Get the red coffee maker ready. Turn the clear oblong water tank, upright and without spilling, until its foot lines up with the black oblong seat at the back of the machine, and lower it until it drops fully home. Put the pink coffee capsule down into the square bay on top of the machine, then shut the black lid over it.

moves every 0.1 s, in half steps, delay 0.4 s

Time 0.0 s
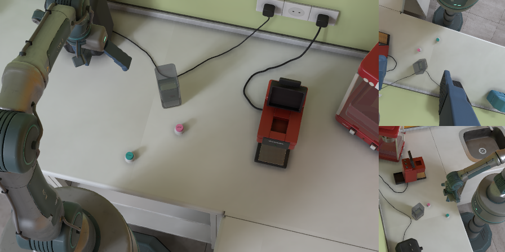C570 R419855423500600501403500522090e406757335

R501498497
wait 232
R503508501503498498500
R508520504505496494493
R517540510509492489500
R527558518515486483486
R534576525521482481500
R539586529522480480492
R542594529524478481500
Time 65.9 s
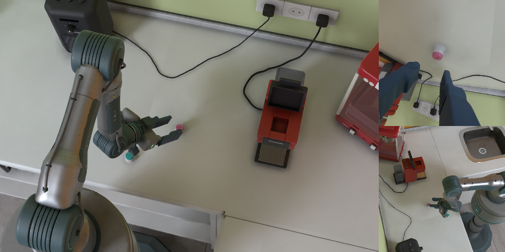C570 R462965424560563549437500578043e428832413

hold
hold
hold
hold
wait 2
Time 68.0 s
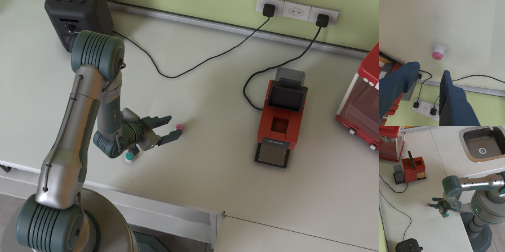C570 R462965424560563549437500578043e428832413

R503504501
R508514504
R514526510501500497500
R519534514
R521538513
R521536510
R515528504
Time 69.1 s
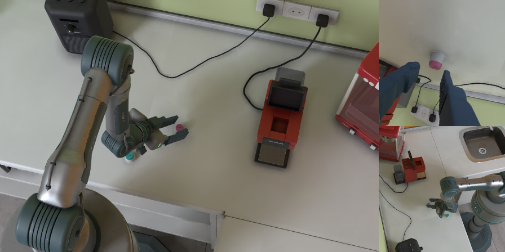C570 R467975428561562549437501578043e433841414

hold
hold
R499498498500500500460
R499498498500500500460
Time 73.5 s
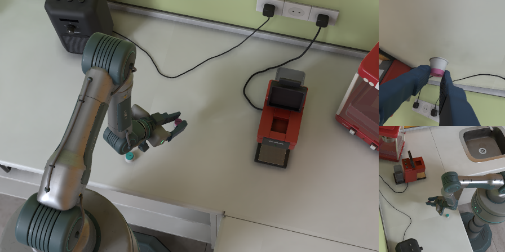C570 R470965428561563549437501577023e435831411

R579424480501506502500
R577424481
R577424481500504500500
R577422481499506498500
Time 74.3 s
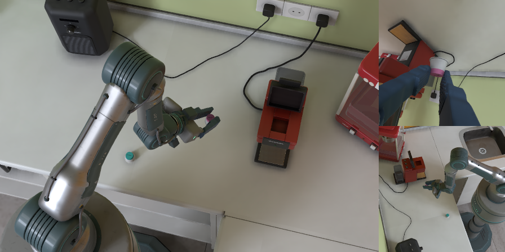C570 R497940422562563546441500581023e454804388

R592462478500506500500
R595478479
R587494479500504500500
R576500480500504500500
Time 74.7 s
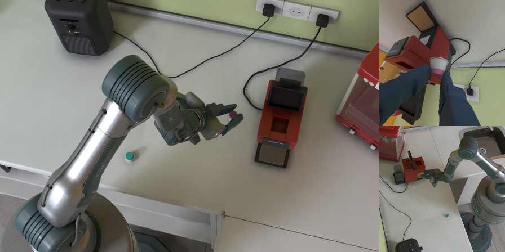C570 R514924418564562544444500583023e457791373

R555500484
R532500490501502497500
R511498495
hold
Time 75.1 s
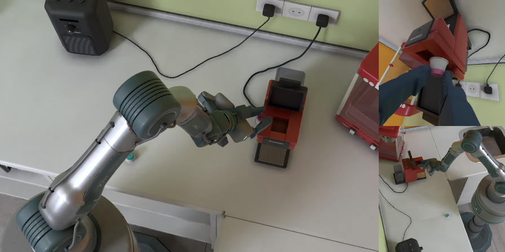C570 R534920413565563542446499584023e464791364

R498496497
hold
hold
hold
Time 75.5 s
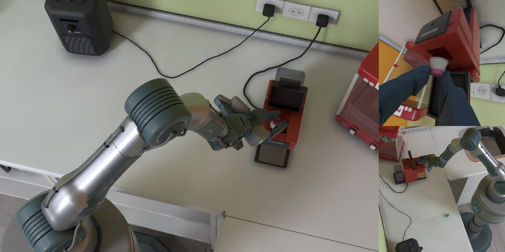C570 R543920411566562541447500585023e468793362

hold
R494496499
hold
hold
hold
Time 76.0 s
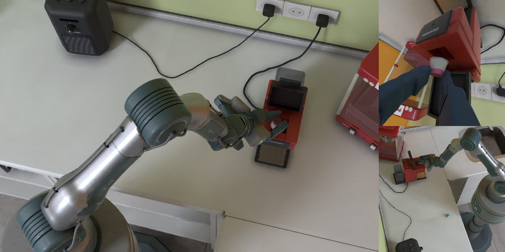C570 R543920411567562541447500585023e468793362

hold
hold
hold
hold
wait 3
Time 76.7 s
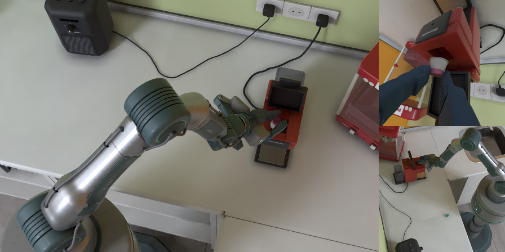C570 R543920411567562541447500585023e468793362

hold
hold
hold
hold
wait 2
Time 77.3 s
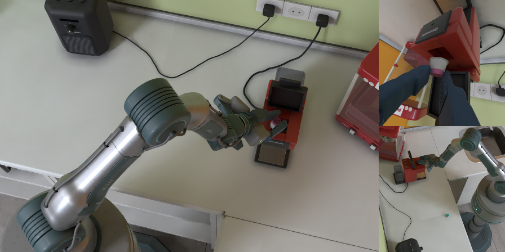C570 R543920411567562541447500585023e468793362

hold
hold
hold
hold
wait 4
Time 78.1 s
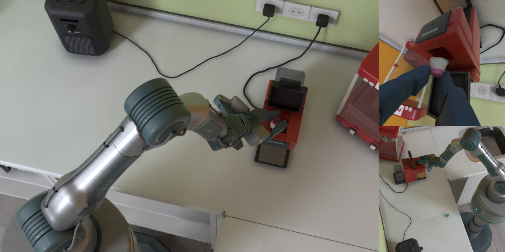C570 R543920411567562541447500585023e468793362

hold
hold
hold
hold
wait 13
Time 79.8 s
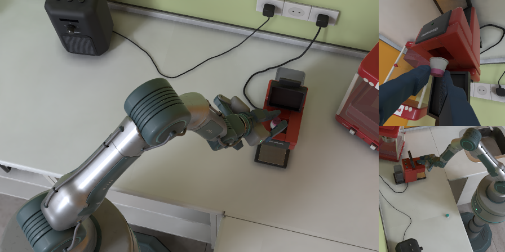C570 R543920411567562541447500585023e468793362

hold
hold
hold
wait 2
R501502502
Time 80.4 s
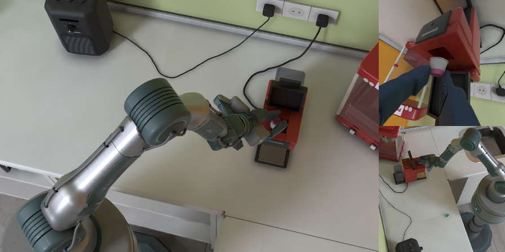C570 R543920411567562541447500585023e468793362

R505508507
R508518509
R508524509
R506526505500500500500
R501528502
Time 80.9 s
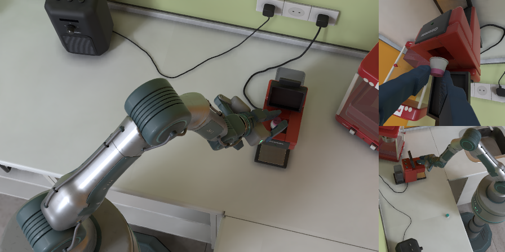C570 R543921412567562541447500585023e468793363

R499522498
R496516498
R496508498
R496506498500500500510
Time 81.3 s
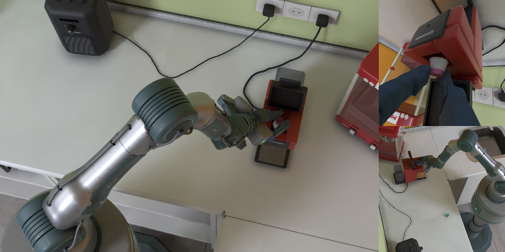C570 R545927414566562541448500585023e471798365

R496502498500500500506
hold
hold
hold
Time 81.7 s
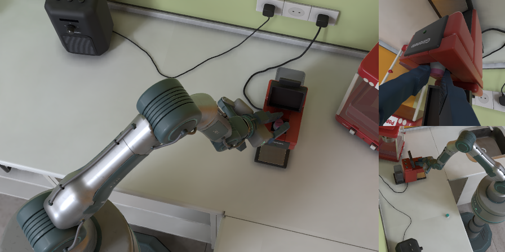C570 R545930414567562541448500585023e473801366

hold
hold
hold
hold
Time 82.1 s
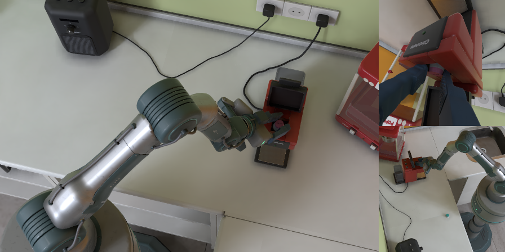C570 R545931414567562541447500585029e473802367

hold
hold
hold
hold
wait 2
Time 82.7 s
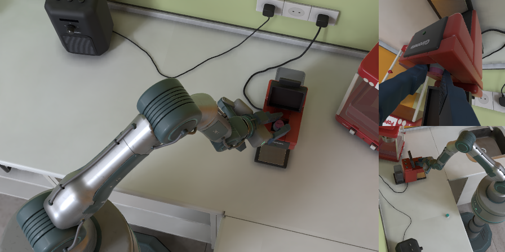C570 R545931414567562541447500585029e473802367

hold
hold
hold
hold
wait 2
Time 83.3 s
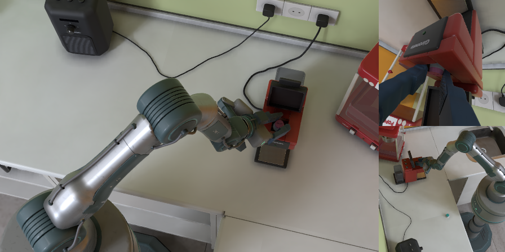C570 R545931414567562541447500585029e473802367

hold
hold
hold
hold
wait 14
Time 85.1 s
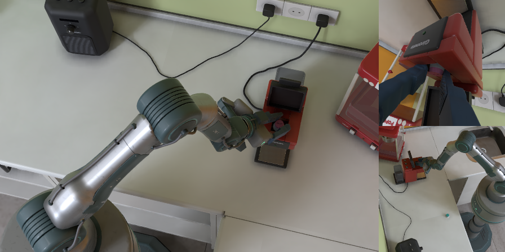C570 R545931414567562541447500585029e473802367

hold
hold
hold
hold
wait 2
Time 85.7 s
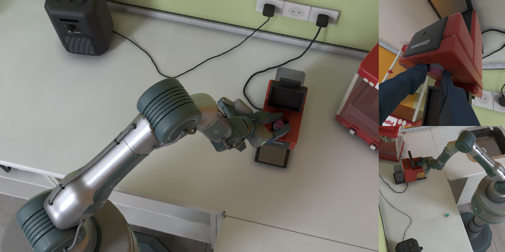C570 R545931414567562541447500585029e473802367

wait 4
R495492496
R491482494
R478466493502504499500
R467452498502506499519
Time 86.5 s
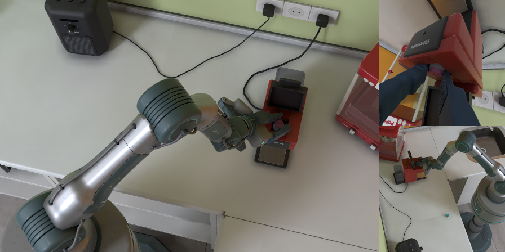C570 R545931414567562541447500585029e473802367

R454438510501512497500
R446428520501518494538
R443424534502524492500
R450426547503528491515
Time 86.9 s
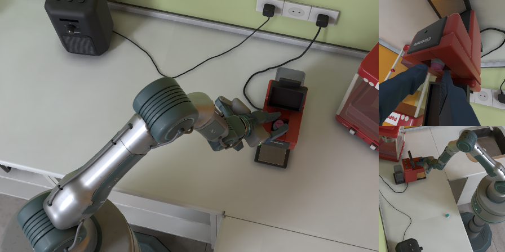C570 R543926413567562540449499586029e471799366

R467434561504530492500
R487442570503528493500
R515458565503524493500
R538474552503520493500
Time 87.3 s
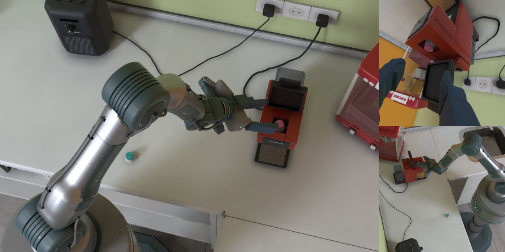C570 R532912418575559531461500592070e457788369

R551490518502514496500
R552496484501506497500
R537502448501502497500
R516506428
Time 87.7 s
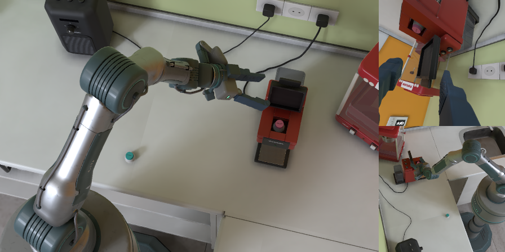C570 R532902432582554517480500598070e447787377

R497514417
R487524417
R484540424
R484552434
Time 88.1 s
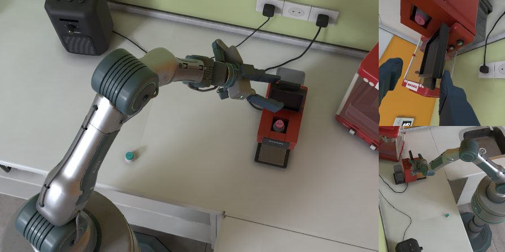C570 R541902427584553513485500599070e451790377

R485562447
R488562462
R490552475
R493538486
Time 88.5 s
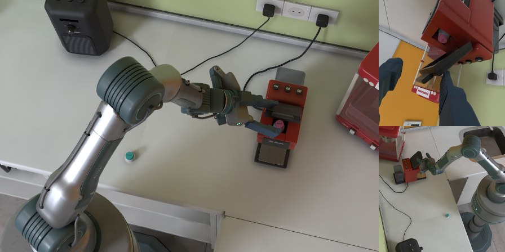C570 R539909411584553514484499599070e455789372

R494522492
R498510497
R499502498
hold
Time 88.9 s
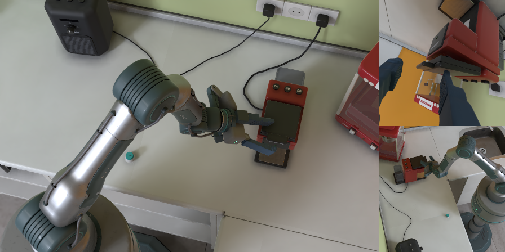C570 R537921404584552513485499599070e461796375

hold
hold
hold
hold
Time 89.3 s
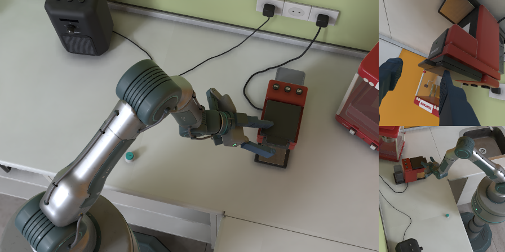C570 R537924404584552513485500599070e463799376

hold
hold
hold
hold
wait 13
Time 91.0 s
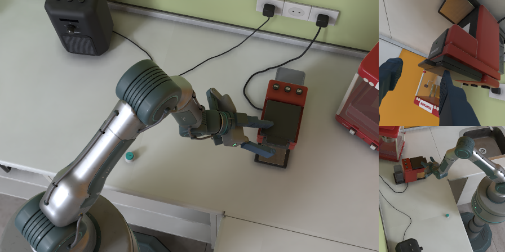C570 R537924404584552513485500599070e463799376

hold
hold
hold
hold
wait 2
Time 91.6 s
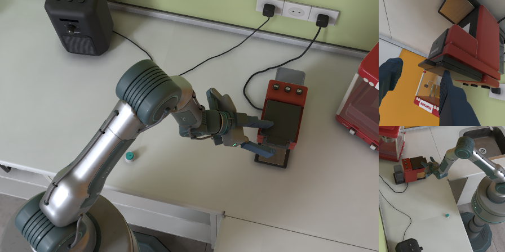C570 R537924404584552513485500599070e463799376

hold
hold
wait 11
R493492497
R488480496501500502503
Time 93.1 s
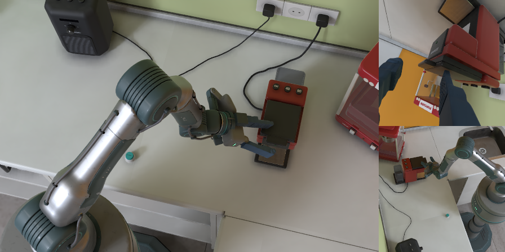C570 R537924404584552513485500599070e463799376

R474462494
R460446491500500500511
R444438490
R433436487500500500509
R433444487
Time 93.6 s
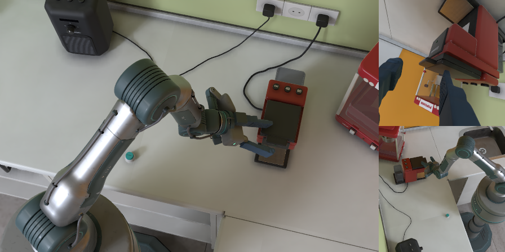C570 R536921404584553514485499599071e462797375

R443452488
R460466491
R474478494
R486490497
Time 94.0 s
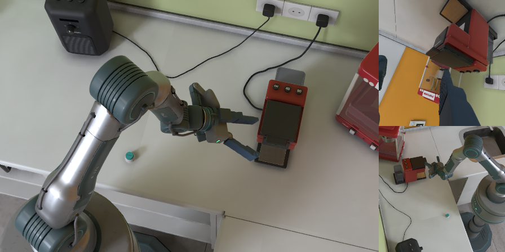C570 R524909402584553514484499599090e452786371

R494494499
hold
hold
hold
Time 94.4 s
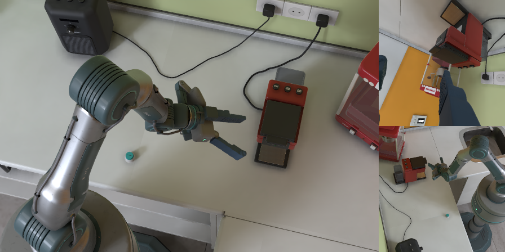C570 R516903400584553514484499599090e444779368

hold
hold
hold
hold
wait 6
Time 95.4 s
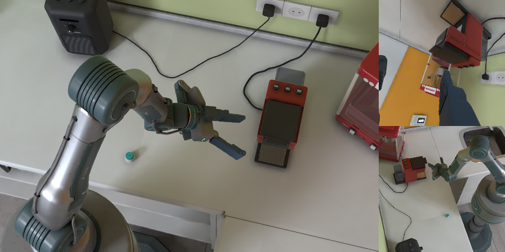C570 R516903400584553514484499599090e443778368

hold
hold
hold
hold
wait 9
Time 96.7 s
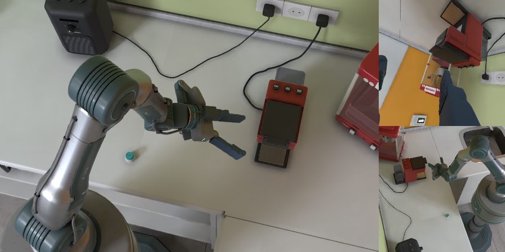C570 R516903400584553514484499599090e443778368

done
